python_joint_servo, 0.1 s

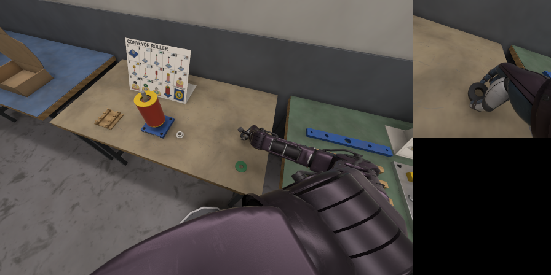R joints 1 58 -35 100 3 -53 117, 431 -365 45, 32 20 -93, 54 -84 0, 27, tips 12 10 104, 13 63 105, 5 37 54, -8 34 49, -18 33 44. Torso joints 767. Base. Camera 114 -28 693, 49 -18 -85, -36 -93 0
arm.servo_j([0.013, 1.012, -0.607, 1.740, 0.050, -0.933, 2.050])
arm.gripper.move(0.027)
arm.move_thumb(0.012, 0.010, 0.104)
arm.move_index(0.013, 0.063, 0.105)
arm.move_middle(0.005, 0.037, 0.054)
arm.move_ring(-0.008, 0.034, 0.049)
arm.move_little(-0.018, 0.033, 0.044)
torso.move(0.767)
base.move(0.000, 0.000, 0.000)

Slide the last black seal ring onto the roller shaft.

arm.servo_j([0.121, 1.000, -0.638, 1.824, 0.135, -1.023, 1.921])
arm.gripper.move(0.012)
arm.move_thumb(0.014, 0.029, 0.102)
arm.move_index(0.015, 0.045, 0.101)
arm.move_ring(-0.008, 0.034, 0.048)
arm.move_little(-0.017, 0.033, 0.044)
